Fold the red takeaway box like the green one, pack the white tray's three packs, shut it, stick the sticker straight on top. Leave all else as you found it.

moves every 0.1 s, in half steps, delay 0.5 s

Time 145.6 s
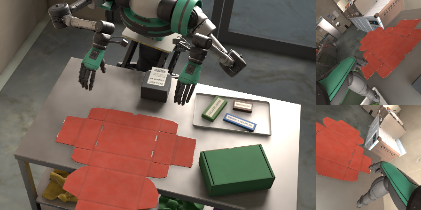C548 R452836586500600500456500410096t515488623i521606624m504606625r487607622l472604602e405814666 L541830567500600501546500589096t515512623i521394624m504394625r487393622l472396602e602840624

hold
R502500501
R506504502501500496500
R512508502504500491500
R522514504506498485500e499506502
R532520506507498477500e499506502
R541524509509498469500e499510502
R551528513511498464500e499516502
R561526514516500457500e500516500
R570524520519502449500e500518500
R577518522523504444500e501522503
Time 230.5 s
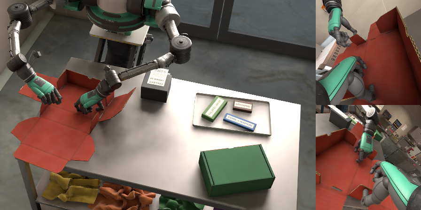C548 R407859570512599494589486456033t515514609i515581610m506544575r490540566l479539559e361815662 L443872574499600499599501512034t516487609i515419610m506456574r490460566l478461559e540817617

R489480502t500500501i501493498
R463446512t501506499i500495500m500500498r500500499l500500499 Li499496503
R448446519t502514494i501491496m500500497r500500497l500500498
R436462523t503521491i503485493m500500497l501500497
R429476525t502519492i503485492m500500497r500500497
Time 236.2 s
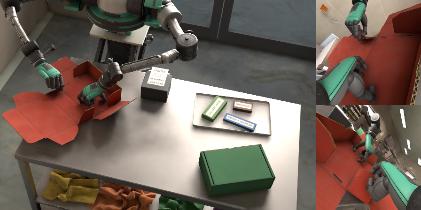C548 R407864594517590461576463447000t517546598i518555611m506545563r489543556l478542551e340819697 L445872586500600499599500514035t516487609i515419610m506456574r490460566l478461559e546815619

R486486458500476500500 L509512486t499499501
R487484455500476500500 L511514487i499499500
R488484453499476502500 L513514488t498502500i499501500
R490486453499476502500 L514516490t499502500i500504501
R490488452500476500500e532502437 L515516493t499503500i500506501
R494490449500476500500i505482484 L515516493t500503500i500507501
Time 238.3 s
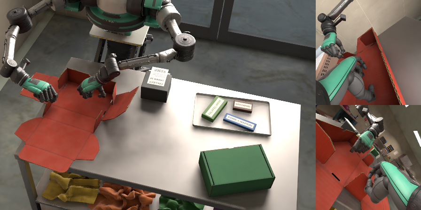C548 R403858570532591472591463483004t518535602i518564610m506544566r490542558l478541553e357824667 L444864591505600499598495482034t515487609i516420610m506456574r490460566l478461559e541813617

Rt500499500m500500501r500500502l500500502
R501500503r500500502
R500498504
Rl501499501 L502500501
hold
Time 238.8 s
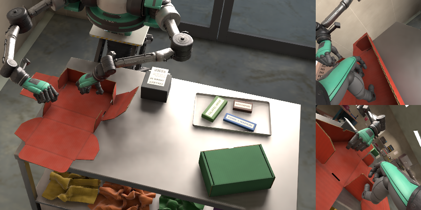C548 R403858570531591472591463483012t517527606i518564608m506544573r490541564l478540557e357824667 L443863593505600499597495476034t515487609i516420610m506456574r490460566l478461559e540813617

hold
hold
Lt500500501i500499502
Lt501503506i500494508m499499509
Lt502511512i502485513m499493529
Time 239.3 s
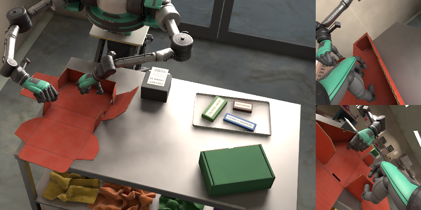C548 R403858571531591472591463483013t517526606i518564608m506544574r490541566l478539559e357824668 L443863593505600499597495477034t515487609i516420610m506456574r490460566l478461559e541813617

Lt499519513i506478512m499465547
Lt500520508i505484507m501445540
Li505492501m501450521
Lt500506500i504498500m501470504
Lt499503500m500485500
hold
Lm500496500
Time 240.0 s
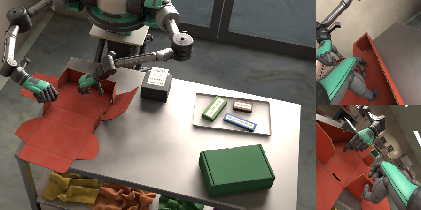C548 R403858571531591472591463483013t517526606i518564608m506544574r490541566l479539560e357824667 L443863593505600499597495477078t515505624i520396625m505428621r490460566l478461559e541813617

R500500500t500504500i500496500 L490504505500504500500
R494502500500504500500t500505500i500495500 L462518516501516503500
R487504500500506500500i500495500 L442530523502524505500
R484504498500508500500t500504500i501495500 L457530518
R484504498500508500500t500503500i501495500 L483522506499506502500
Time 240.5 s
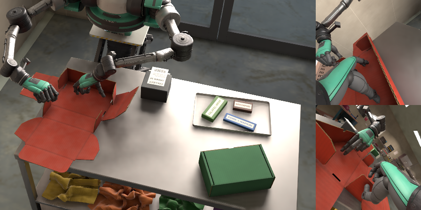C548 R403858571531591472591463483013t517526606i518564608m506544574r490541566l479539560e357824667 L443863593505600499597495477096t515512623i524396625m506394625r490460566l478461559e541813617

R485502499499508502500t500503500i501495500 L499516502
R485502499499508502500t500503500i500495500 L504520501m500499500
R484504498500508500500t500504500i500495500 L502526501
R485506499501508498500 L502528501
Rt500501500 L502528501i500498499
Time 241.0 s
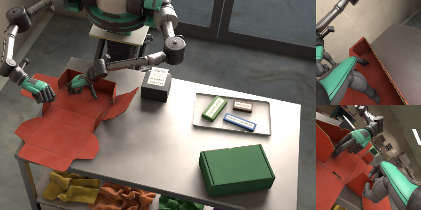C548 R400859570530591470590463479003t517532606i519557608m506544574r490541566l479539560e355824669 L434868596502600499594498465096t515512623i524396625m506394625r490460566l478461559e533817615

Rt500503498i501496497m500500499r500500499l500500499 Lm500499502
R497502497t501509495i502490493m500500497r500500497l500500498 Li500497499
Rt502514491i503486489l501500497 Lm500498503
Ri503487490m500500497r500500497 Li500496498
Rt502516491i503486490m500500497r500500497l501501497 Lm500498503
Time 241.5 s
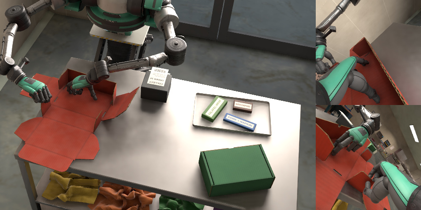C548 R397860570528591468589463473000t517536607i519552609m507544574r490541566l479539560e354824671 L434869596498600499594501465096t515512623i524396625m506394624r490460566l478461559e534819615

Rm500500497 Li500499500
Rm500500497r500500497l500500498 Li500498499m500497502
R502498501m500500497r500500497l500500498 L501526503500500489500i500498499
R505490515 Lt500501499
R510482529m500500497r500501497l500501498e477486528 Lt500502499m499496502
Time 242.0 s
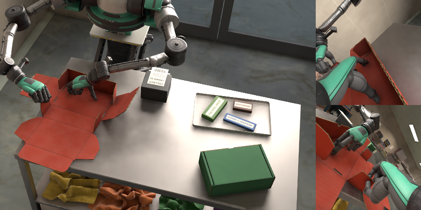C548 R397860570528591468589463473000t518536606i519551608m507544570r490540562l479539556e354824671 L434869596497600499594502465096t515512622i524396625m507395625r490460566l478461559e534819616

R513482539 Lt500504498
R517486540500500500500 Lt500502500
R519490541500504500500m500501498r500501499l500501499 Lt500499501
R523496543501508498500
R524502543501512498500 Lt500498501
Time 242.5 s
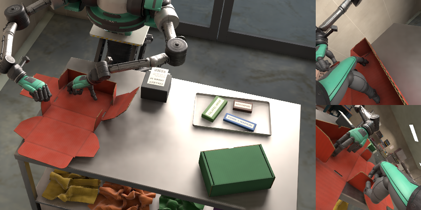C548 R398858573527591468589464473000t516536606i519551608m507544566r490540558l479540553e351823674 L434869596497600500594503466096t515513622i524394624m507395625r490460566l478461559e535819616

R522504538501512498500t506515492r499501499l500501499 Lm498495500
R514504525501508498500
hold
Rt507514493i504485487
Lt501499501
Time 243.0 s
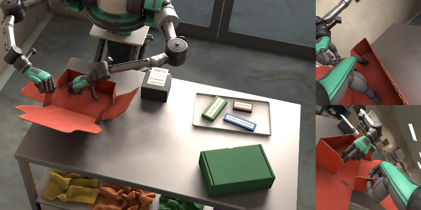C548 R402856582526591466588464469000t514537605i519551609m507545563r490542557l478541551e346822682 L434869596496600500594503466096t515514622i524394624m507394626r490460566l478461559e535819616

R503500503503500499500 Lm497496501
R511506515503506499500
R517512528500512500500
R520518533500516500500
R520522531501518498500 L499526502t500498501
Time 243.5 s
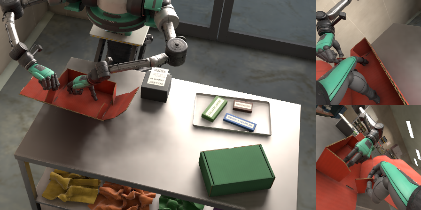C548 R404857586524591465586463464000t514538605i519551609m507545563r490543556l478542551e344821688 L434869596497600500594503465096t515513623i524394624m507393625r490460566l478461559e535819616

R522526527501518498500e491486524
R519528522501514498500
R512526513501508498500t508514494r500501500
R506524507 Lm497497501
R501520503
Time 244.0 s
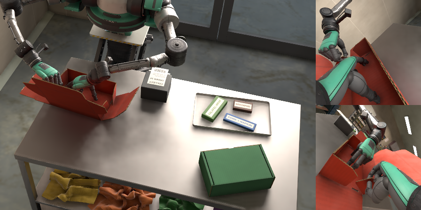C548 R407860592520591463582464455000t514538605i519551609m507545563r490543556l478542551e341820694 L434869596497600500594503465096t515513623i524394624m507393625r490460566l478461559e535819616

Lt501498501
hold
hold
L509486499t502499500e499476497
L518444498e507460498
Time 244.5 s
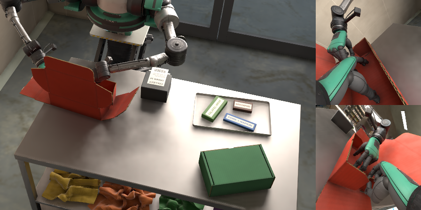C548 R410864595517590461578463450000t515537605i519551609m507545562r490543556l478542551e340819696 L434869597497600499594503465096t514512623i524394624m506393625r490460566l478461559e534819616

L518406496t501500500m500501500e513450500
L523398502499500497500t499501499m502503499e516454504
L528414521t499501500e529462509
L534436547502500501500t499501500e541472515
L534468575m501501500e552486520
L534492585e554494522
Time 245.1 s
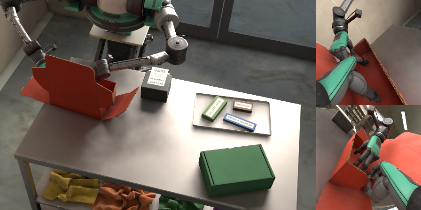C548 R410864595517590460578463450000t515537605i519551609m507546562r490543556l478542551e340819696 L436862597500600499594500465096t516511623i524394624m504390626r490460566l478461559e536814615

L525538571e545514517
Rt508514493i504485486 L512564541e526522510
L496556499
L487522467
L487504467
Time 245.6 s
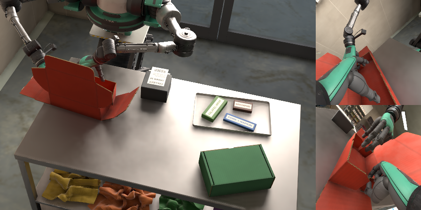C548 R410863595517590460578463450000t515537605i519551609m507546562r490543556l478542551e340818696 L443845605500600499594500465096t515512623i524394624m506393625r490460566l478461559e544808618

hold
hold
L503496499m498499500
L520470510502500505500
L541442517505500510500m498499500
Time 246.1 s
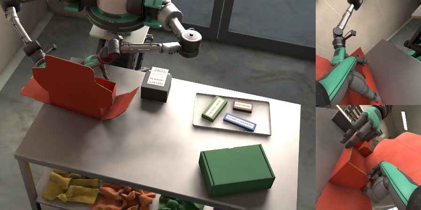C548 R410864595517590460578463450000t516537605i519551609m507546562r490543556l478542551e340819696 L446855613500600500594500465096t515512623i524394624m507394625r490460566l478461559e548811620

L559430496506500513500
Rt507514494 L568436466506500513500e554492533
L574448440506500513500m501500500e548494533
L577458431506500513500
L579466427507500511500
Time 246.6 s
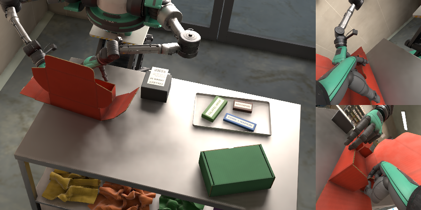C548 R410864595517590460578463450000t516537605i519551609m507546562r490543556l478542551e340819696 L447851612498600501594502465096t515512623i524394624m506394625r490460566l478461559e552811622

L581474426505500510500
L582486424505500510500
L583500422507500511500
L581510421507500511500e505506504
L581514421504500512500
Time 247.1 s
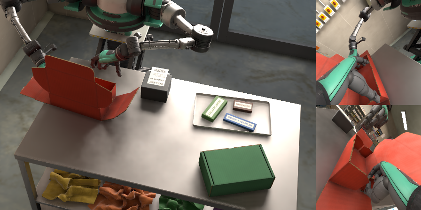C548 R410864595517590460578463450000t516537606i519551609m507546562r490543556l478542551e340818696 L463837604487599504593514465096t515512623i524394624m506393625r490460566l478461559e562810628

L581514421504500512500
L580514423505500510500
L580516423505500510500
L576514428505500510500
L548510452
